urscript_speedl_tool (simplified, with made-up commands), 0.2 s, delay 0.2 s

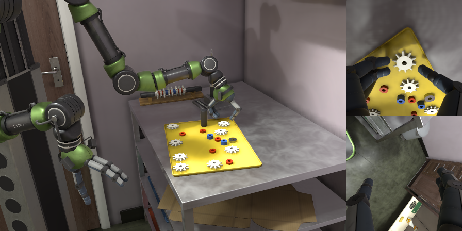R -227 531 771, 54 82 -18, 78 -57 -26, 126, tips 0 -75 146, 12 74 147, -12 74 147. L 174 604 1345, 0 100 0, 85 0 -53, 50, tips 0 34 131, 12 -33 132, -12 -33 133. Base. Camera 1435, -3 39 92, 100 7 0

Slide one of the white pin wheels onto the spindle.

right: speedl(in_tool([0.000, 0.000, 0.000, 0.00, 0.00, 0.00]), a=5)
right: rq_move(0)
right: set_thumb([0.000, 0.000, 0.000])
right: set_index([0.000, 0.000, 0.000])
right: set_middle([0.000, 0.000, 0.000])
left: speedl(in_tool([0.006, 0.000, 0.026, 0.00, 0.00, 0.00]), a=5)
left: rq_move(153)
left: set_thumb([0.000, 0.000, 0.000])
left: set_index([0.000, 0.000, 0.000])
left: set_middle([0.000, 0.000, 0.000])
set_base([0.000, 0.000, 0.00])
